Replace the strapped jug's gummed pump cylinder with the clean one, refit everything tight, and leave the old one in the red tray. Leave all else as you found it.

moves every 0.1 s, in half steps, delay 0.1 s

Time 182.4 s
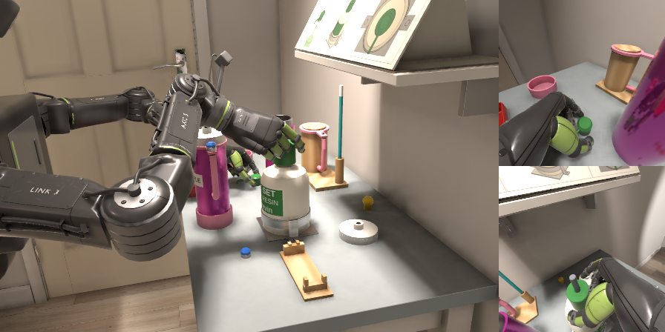C520 R514563454546568558578500438044t514506624i517586625m506543571r490540562l478539556e462560372 L498605515560579485475500403023t515481624i515427625m506457574r490460566l479461560e415559556

R481466467t500502500r500500502 Lt500496500i500504500
R491468465501496502500r500500502l501500502 Lt500496500i500504500
R515468456501480508500r500500502 Lt500496500i500504500
R540470442502462516500i499500500r500500502 Lt500496500i500504500
R558468428503450520500l500500501 L499494498t501494499i501507499
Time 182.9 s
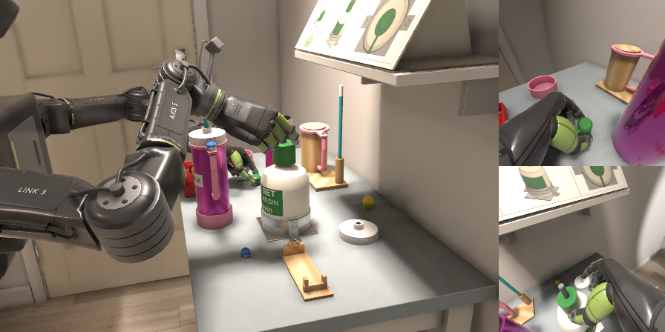C520 R513555444539569561583503444041t515509624i516586625m506544574r490540565l479539559e458556360 L498605515560579485475500403016t515475624i515432625m506457574r490460566l479461560e415559556

R567464423503444520500 L499486498t502479494i503521493m500499498r500500497l500500498
R567466425505442518500 L497470499t504466486i506533485m500500497
R563476431507442512500 L498454501t504463484i506535483m500500497r500500497l501500497e499476503
R556500444507442502500 L497446499t504463484i507536483m500500497r500500497e501468502
R547528460508442486500 L498446494m500500497r500500497l501499498
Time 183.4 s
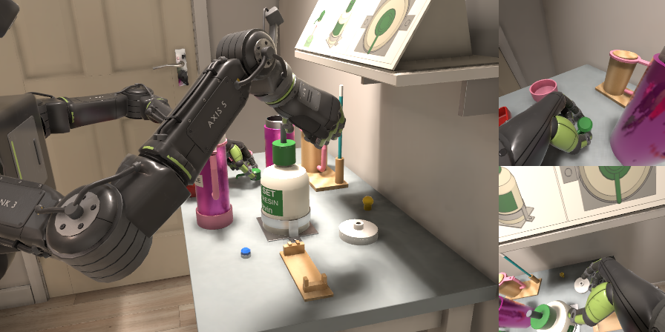C520 R527549427497570571598518487041t515509624i515586625m506544574r490540566l479539559e456554354 L498600515560579485475500403012t516473624i515435625m506457571r490460563l479461557e415556557

R537550473508446477500 L496434489499502498500m500500497r500500497l500500498
R531550480510452475500 L493408481497506497500i507536482m500500497r500500497l500500498
R523540487507464480500 L489388476497506497500e497450499
R512524493504478488500 L490378474497506497500m500500497r500499497l500499498e502444493
R503510497502490493500 L490376469496506495500e504444488
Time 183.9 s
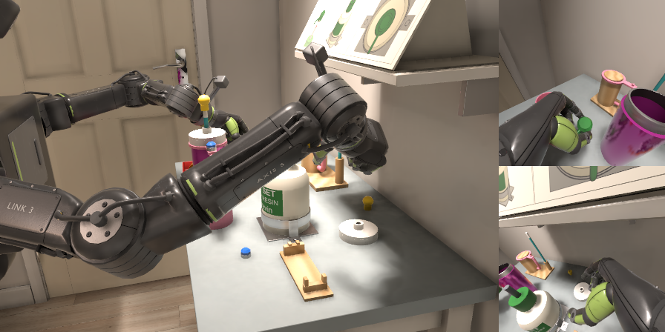C520 R536560419474567569594502533041t515509624i515586625m506544574r490540566l479539559e459559361 L497579512561577482472499404012t516472624i515434625m507456566r491460559l479460554e415547557

R497502499501496497500 L493382466497506497500e508448482
L502398450497504499500t503464484m500499498r499499499l500499498e524450463
L517420427e543454440
R500498500 L528444406501500502500e558458417
L535458392503500501500r500499499e564464398
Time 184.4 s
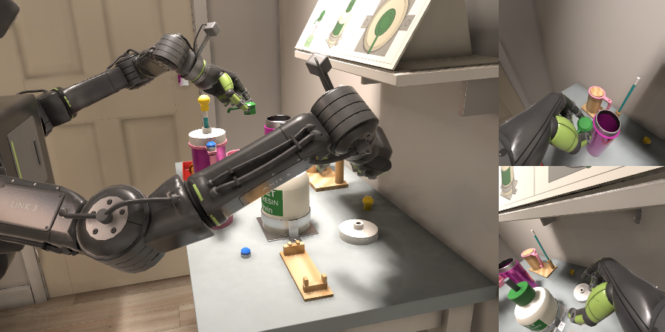C520 R537561419472567569593499538041t515509624i515586625m506544574r490540566l479539559e459559362 L497551499561576477468498405012t515472624i515434625m507456563r490458557l478459551e420533548

L539466384503498501500e559468387
L539468384503498501500e549470378
L537466385503498501500e539472373
L537470389503498501500e527478371
L529474409503498501500e514480387
